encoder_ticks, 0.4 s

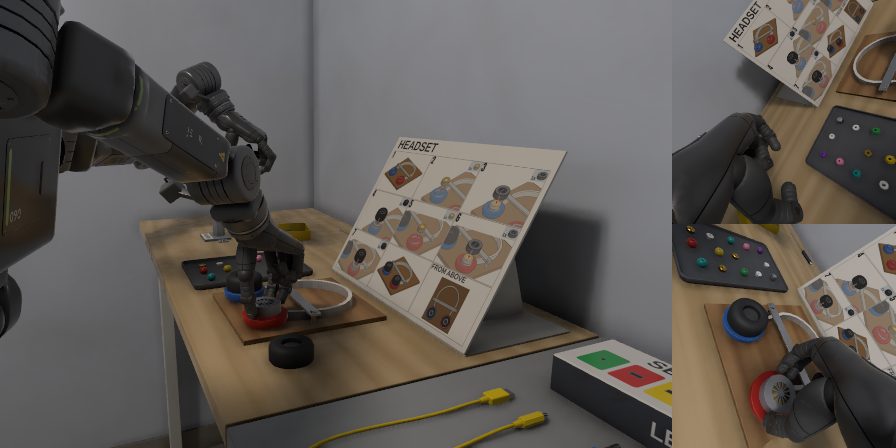R joints 131 45 -132 118 94 -28 11, 463 -117 44, 0 -1 -100, 56 83 -1, 50, tips 15 14 125, 24 79 126, 6 80 126, -10 40 66, -22 39 59. L joints 82 70 -43 126 81 -88 36, 436 273 180, 0 0 -100, -96 27 0, 26, tips 16 -19 106, 16 -75 107, 6 -44 74, -10 -40 66, -22 -39 60. Torso joints 182. Base. Camera 461 -853 315, 14 97 -21, 99 -14 0
3536,2560,546,3388,3120,1732,2178,50,15,14,125,24,79,126,6,80,126,-10,40,66,-22,39,59,2981,2848,1560,3486,2967,1041,2453,26,16,-19,106,16,-75,107,6,-44,74,-10,-40,66,-22,-39,60,182,0,0,2048

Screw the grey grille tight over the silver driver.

3347,2586,778,3241,3445,1496,1529,50,15,14,125,23,80,126,6,80,126,-10,40,65,-21,39,59,2983,2848,1561,3486,2969,1039,2453,26,15,-19,106,16,-76,107,6,-44,73,-10,-40,66,-22,-39,60,181,0,0,2048
